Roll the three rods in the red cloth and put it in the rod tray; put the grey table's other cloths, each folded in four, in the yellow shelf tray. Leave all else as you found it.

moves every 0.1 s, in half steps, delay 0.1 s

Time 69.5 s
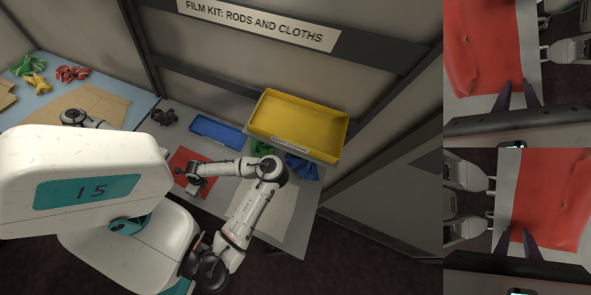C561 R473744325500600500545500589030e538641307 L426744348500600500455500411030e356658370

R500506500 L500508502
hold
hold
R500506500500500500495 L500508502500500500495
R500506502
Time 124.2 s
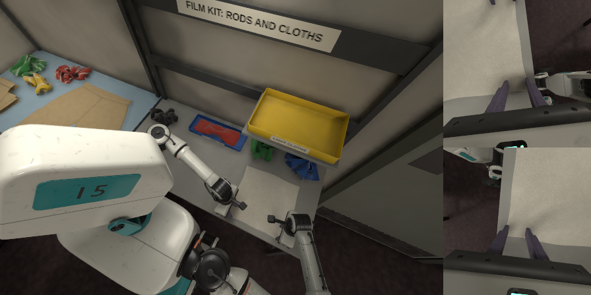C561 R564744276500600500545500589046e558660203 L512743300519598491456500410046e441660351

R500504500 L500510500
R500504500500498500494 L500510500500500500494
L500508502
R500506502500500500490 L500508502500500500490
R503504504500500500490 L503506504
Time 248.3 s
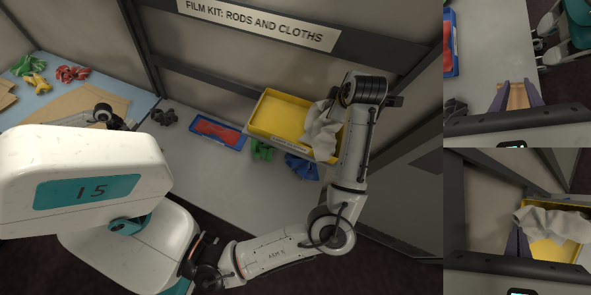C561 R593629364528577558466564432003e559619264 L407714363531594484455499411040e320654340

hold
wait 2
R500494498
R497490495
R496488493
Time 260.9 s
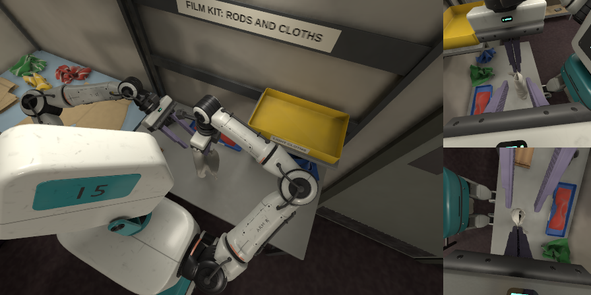C561 R484673342491599505545500589003e546621290 L471665349563571468456500410050e354625362

L524526489
L522524489
L513516493
hold
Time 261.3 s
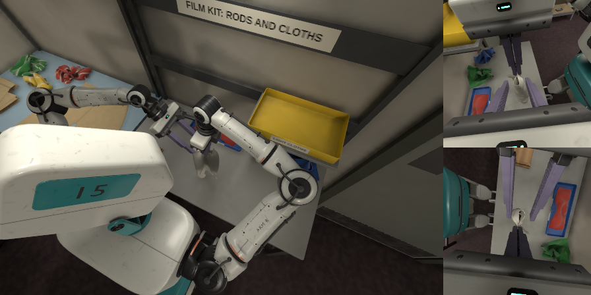C561 R484673342491599505545500589003e546621290 L476671347563571469456500410047e358625364

hold
L500498500500500500486
hold
L502500500
hold
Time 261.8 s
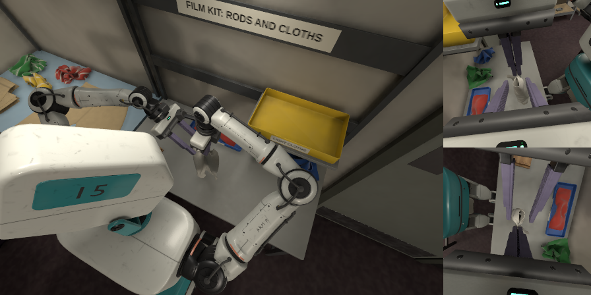C561 R484673342491599505545500589003e546621290 L476672346563571469456500410047e359625364

hold
hold
L500500500500500500487
hold
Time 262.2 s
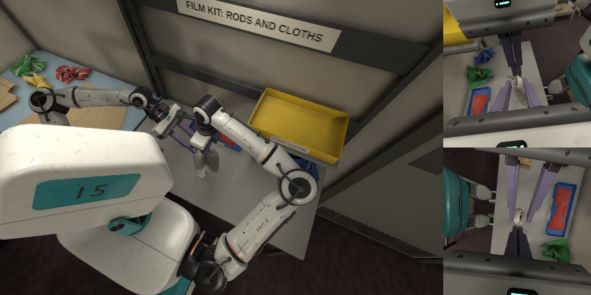C561 R484673342491599505545500589003e546621290 L477672346563571469456500410033e359625364

L500500500500500500490
L500502500500500500490
L500502500500500500494
L500500500500500500494
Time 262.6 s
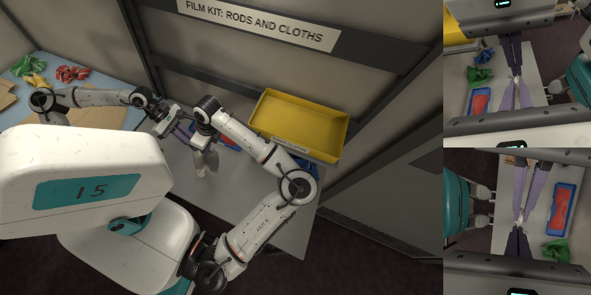C561 R484673342491599505545500589003e546621290 L477672346563571469456500410011e359625364

L500500500500500500494
hold
hold
hold
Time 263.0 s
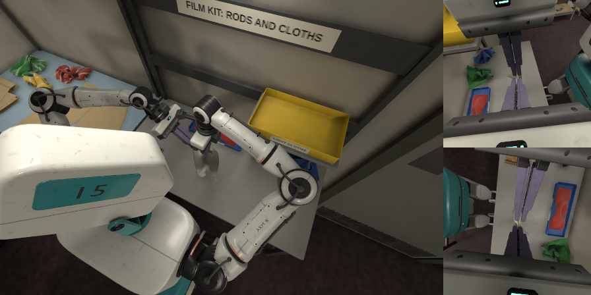C561 R484673342491599505545500589003e546621290 L477672346563571468456499410004e359625364

hold
hold
hold
hold
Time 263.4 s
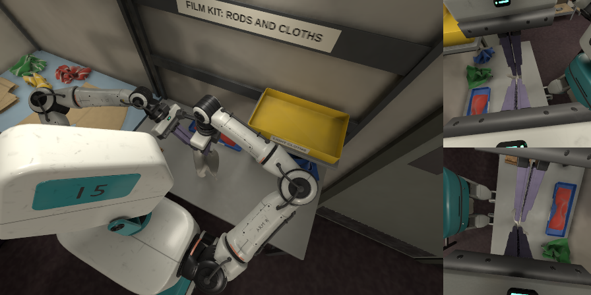C561 R484673342491599505545500589003e546621290 L477672346563571468456499410003e359625364

hold
hold
hold
hold
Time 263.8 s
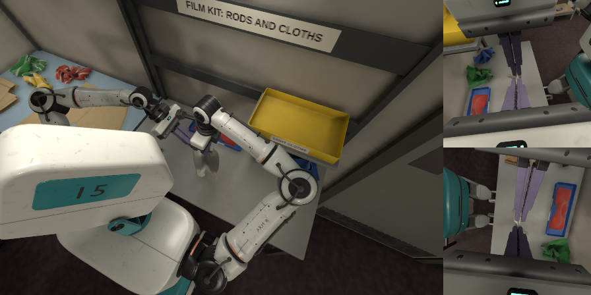C561 R484673342491599505545500589003e546621290 L477672346563571468456499410003e359625364

hold
hold
hold
hold
hold
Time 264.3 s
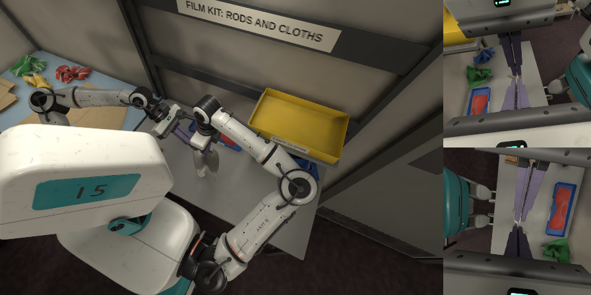C561 R484673342491599505545500589003e546621290 L477672346563571468456499410004e359625364

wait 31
R500500500500500500515
R500498500
hold
hold
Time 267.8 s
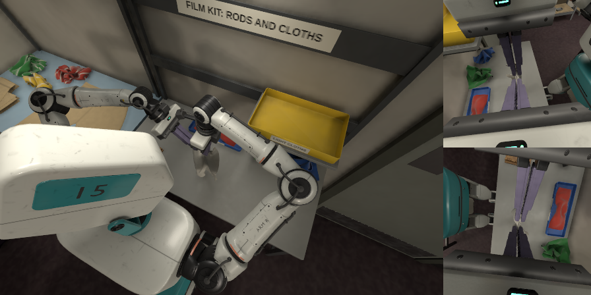C561 R484673342491599505545500589014e546621290 L477672346563571468456499410002e359625364

R502500500500498500517
R502498500
R507488496501500504500
R515474491504500511500
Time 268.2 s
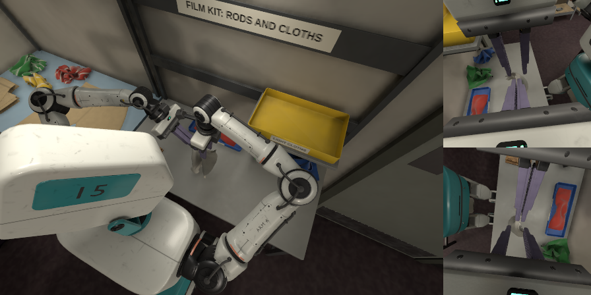C561 R485672342491599505544500590035e546621290 L477672346563571469456500410002e359625364

R524466487507500515500
R532464486509500516500
R535474483510500518507e546518442
R535494481511500522500
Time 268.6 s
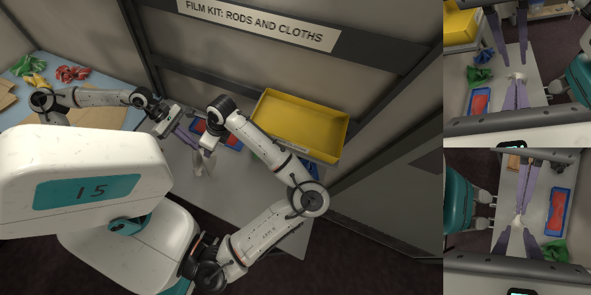C561 R489666339481598510545500589035e553623282 L477672346563571468456500410002e359625364

R535512481513502526513 L500502500
R536522478513502526500 L500506500
R536528476511502526506 L500506500
R534534477511502526500 L500506500
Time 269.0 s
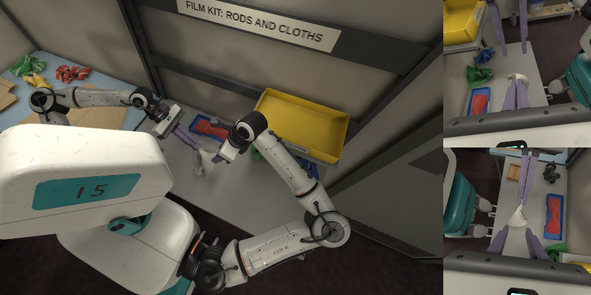C561 R497667335463591519545499589048e564633267 L477673346563571468456499410002e359626364

R533538481513502526507 L500508500
R527538484513502526500 L500508500
R520540488514502528503 L500508500
R516542491514502530500 L500508500
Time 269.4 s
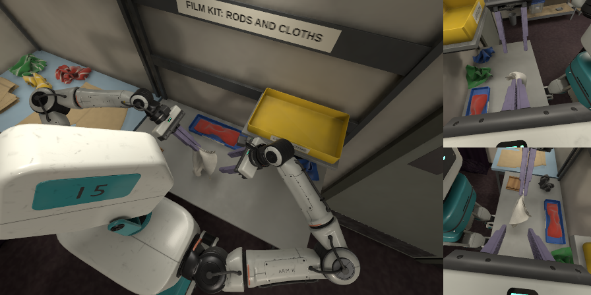C561 R504675330447580529547500588060e571647247 L477674346563571469456500410002e359626364

R515544493516504529503 L500508500
R513550493516504529500 L500508500e500496498
R509554494516504531504 L500508500
R507558496516502531500 L500506500
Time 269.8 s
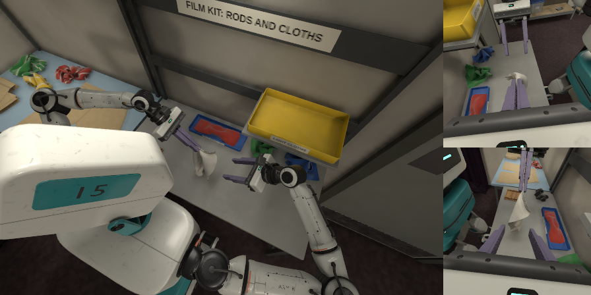C561 R507685329431562538549500587066e570656230 L477676346563571468456499410002e359626364

R506546499515502524500 L500506500
R502522500
R500504500
hold
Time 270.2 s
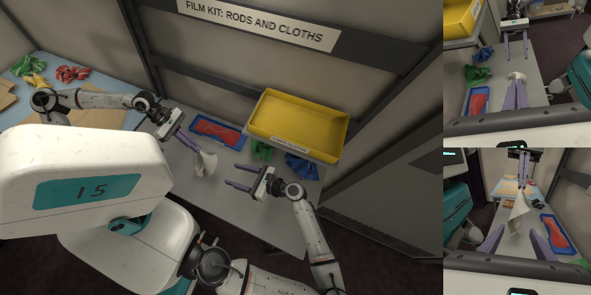C561 R509694328423545545550500586070e568659223 L477677346563571469456500410002e359626364

R500500500
hold
hold
hold
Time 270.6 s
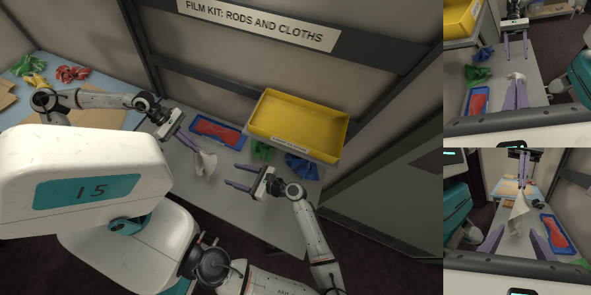C561 R509694328423545545550500586070e568658223 L477677346563571469456500410002e359626364

hold
hold
hold
hold
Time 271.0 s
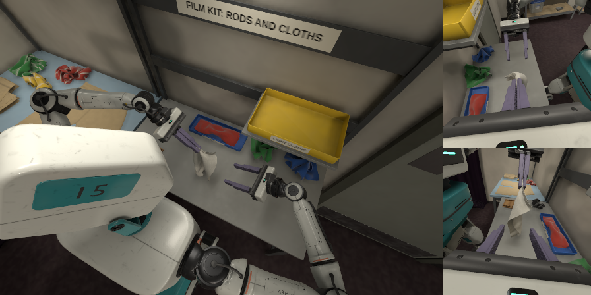C561 R509694328423545545550500587070e568658223 L477677346563571469456500410002e359626364

hold
hold
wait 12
L500500500503500504500
R498502500 L498500500504500507500
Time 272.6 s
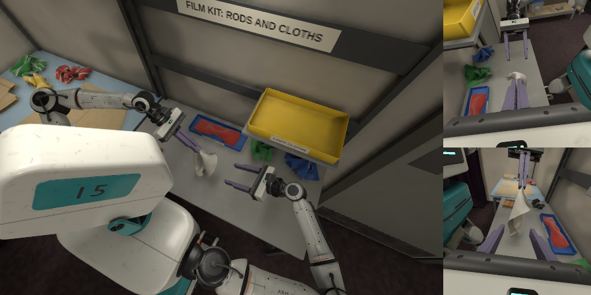C561 R509694328423545545550500587070e568658223 L477677346563571469456500410002e359626364

L498498500504500509500
R498502502 L498498502506500511500
R498502502 L498500502509500515500
R498504502 L498500500510500518500
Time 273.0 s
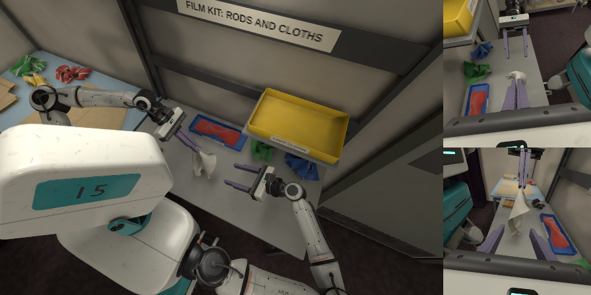C561 R508694328423545545550500587070e568659224 L476677346558576471456500410002e362623364

R496504501 L498498500511500522500
R496504503 L498496502513500526500
R495504503 L498498500516500529500
R495504503 L496500501516500531500
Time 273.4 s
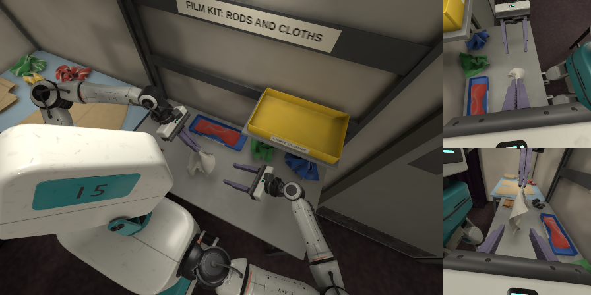C561 R507695329423545545550500587070e568659224 L476676347545587478456500410002e370615361

R495506503 L496498503517500533500e569452470
R495506505 L496498503517500533500
R495504503 L496498501517500533500
R496504503 L496498501517500533500
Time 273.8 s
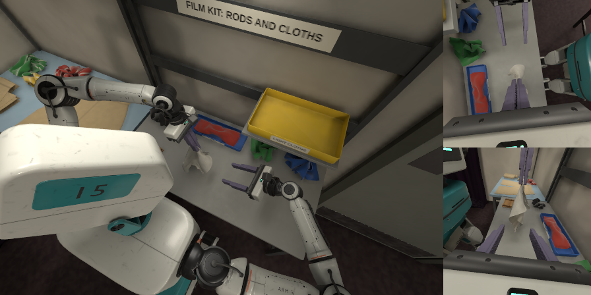C561 R506696330423545545550500587070e568659226 L475676347522597490456500410002e385605356

R496504503 L496498501516500531500
R497504505 L496498501514500528500
R495504503 L496498503511500524500
R496502503 L496500503510500518500
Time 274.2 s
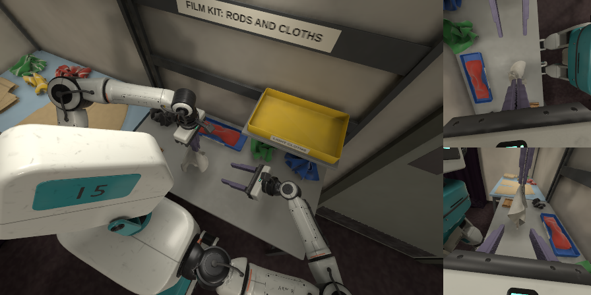C561 R505697330423545545550500587070e569660226 L474676347498600501456500410003e401600349

R498502502 L498500500509502516500
L498498500507502513500e530494478
R498502500 L500500500506500509500
L500500500503500505500
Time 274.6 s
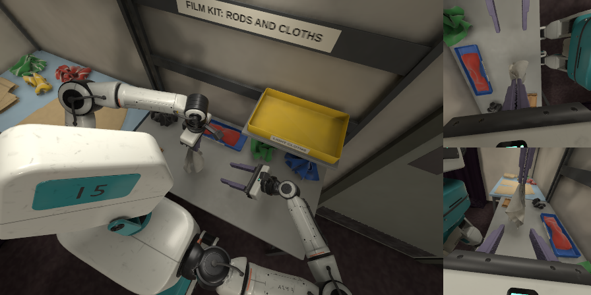C561 R505698331423545545550500587070e569660227 L474675347485599507455500411002e409599344

L500500502503500504500
hold
L500500500500500502500
hold
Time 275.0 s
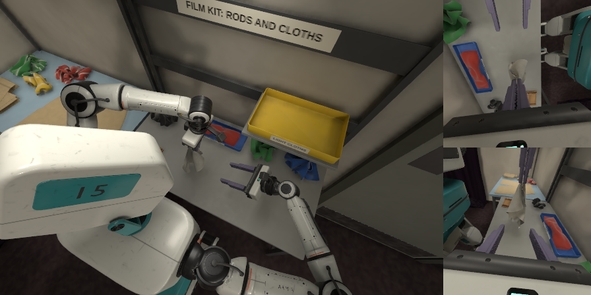C561 R504698331423545545550500587070e569660227 L474675348482598510455501411002e411599343

hold
hold
hold
hold
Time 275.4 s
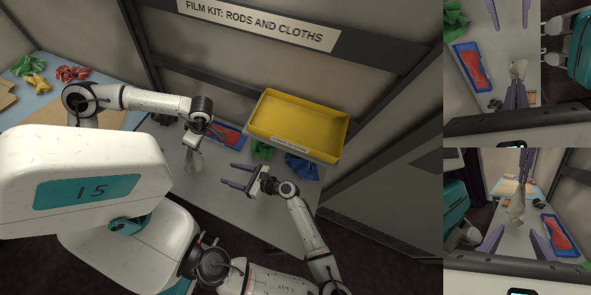C561 R504698331423545545550500587070e569660227 L474675348482598509455500411002e412599343

hold
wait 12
L500500500500502500500
L500500500500506500500
R498500500 L500500500500508500500
